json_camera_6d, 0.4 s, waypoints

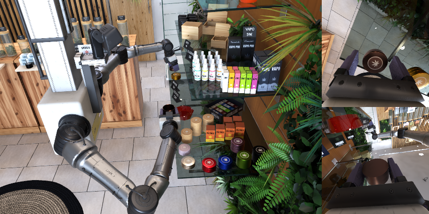R 40 27 1312, -2 -56 83, -100 6 2, 59. L 92 -286 1941, 30 74 61, 36 50 -79, 80. Camera 869, -6 -83 -56
{"right": {"position": [0.040, 0.027, 1.312], "rotation": [0.066, 0.826, 0.560, -0.998, 0.064, 0.022], "gripper": 0.059}, "left": {"position": [0.092, -0.286, 1.941], "rotation": [0.884, -0.453, 0.118, 0.362, 0.501, -0.786], "gripper": 0.080}}

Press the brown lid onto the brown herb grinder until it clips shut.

{"right": {"position": [0.039, 0.028, 1.312], "rotation": [0.066, 0.826, 0.559, -0.998, 0.065, 0.022], "gripper": 0.047}, "left": {"position": [0.092, -0.286, 1.941], "rotation": [0.885, -0.452, 0.113, 0.358, 0.503, -0.787], "gripper": 0.047}}
